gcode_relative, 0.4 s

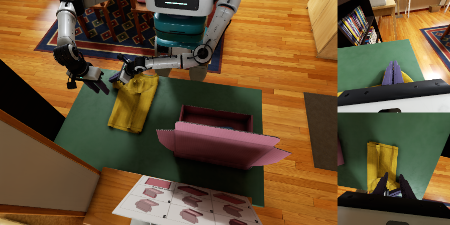R 550 -271 182, -14 8 -99, -1 -100 -8, 40. L 376 -337 32, 2 -78 -62, -100 -3 1, 3. Base. Camera 986 180 903, -46 -15 -87, -22 97 -5

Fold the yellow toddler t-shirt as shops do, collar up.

T2 G91 G1 X-0.3 Y-1.4 Z0.0 A-0.1 B-0.1 C0.2 S1.0
